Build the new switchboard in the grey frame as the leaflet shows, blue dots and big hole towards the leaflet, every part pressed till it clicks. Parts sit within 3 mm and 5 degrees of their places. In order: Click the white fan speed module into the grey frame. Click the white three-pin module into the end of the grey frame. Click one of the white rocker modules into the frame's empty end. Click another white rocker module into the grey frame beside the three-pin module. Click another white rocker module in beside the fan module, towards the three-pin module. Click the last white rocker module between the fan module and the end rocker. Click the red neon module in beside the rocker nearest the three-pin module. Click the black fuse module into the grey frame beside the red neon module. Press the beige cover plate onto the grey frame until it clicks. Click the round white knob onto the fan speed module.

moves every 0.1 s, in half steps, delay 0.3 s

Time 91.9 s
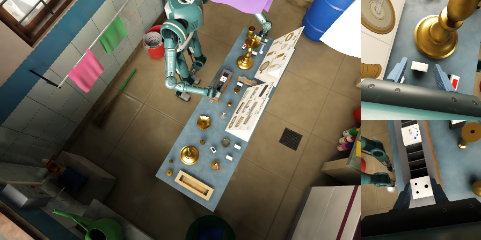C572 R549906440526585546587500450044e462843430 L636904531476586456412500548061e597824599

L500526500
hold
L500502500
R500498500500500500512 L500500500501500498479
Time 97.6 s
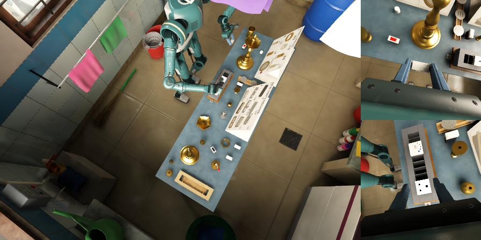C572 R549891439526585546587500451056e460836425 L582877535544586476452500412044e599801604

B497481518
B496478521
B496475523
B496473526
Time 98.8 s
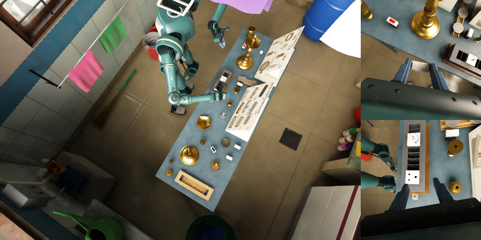C572 R553891428515585550596500471056e469837396 L565877528549586486472500404044e568801600

B494461537
B495462536
B495462535
B495462535
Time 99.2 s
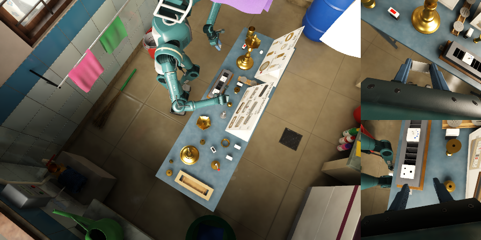C572 R556891422509585552599500483056e478837378 L556877523550586492484500401044e548801594

B494463535
B494464534
B495465533
B495466532
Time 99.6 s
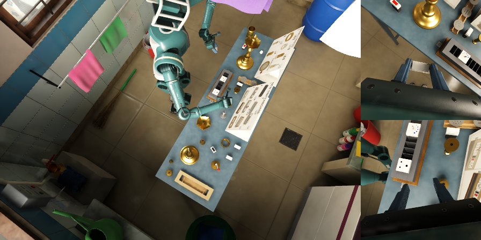C572 R560891416503585553600500494056e487837364 L549877517551586497495500400044e533801587

B495468530
B496470528
B496472526
B496475524
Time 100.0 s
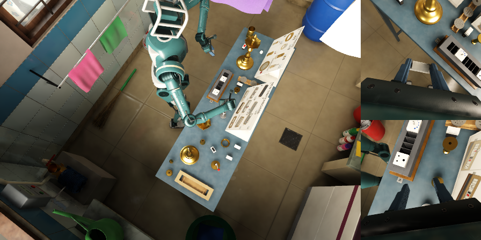C572 R563891413499585553600500503056e494837356 L543877512551586502504500400044e523801581

B496478521
B497480519
B497482516
B498485514
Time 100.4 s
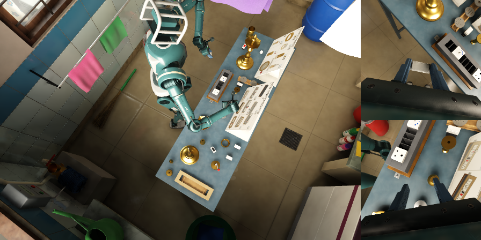C572 R567891409494585552599500511056e504837345 L538877506550586506512500401044e511801572

B498489511
B498492508
B499495505
hold
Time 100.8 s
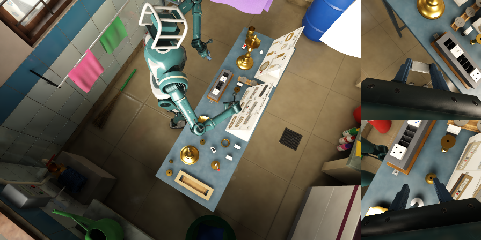C572 R569891408492585552599500516056e508837341 L536877503550586509517500401044e505801568

hold
hold
hold
hold
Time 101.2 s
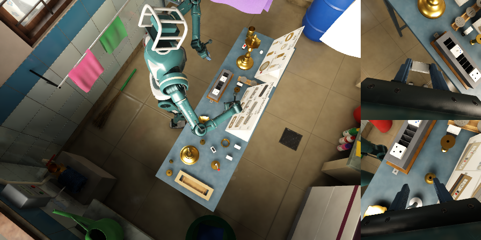C572 R569891407491585552599500517056e509836340 L535877503550586509517500402044e504801567

R503482497498516499505 L523512488500486500500
R505464491498536499500 L548524475500470500500
R507456479497548501500 L564534463500460500500
R506454468496554501500 L570538457500454500500
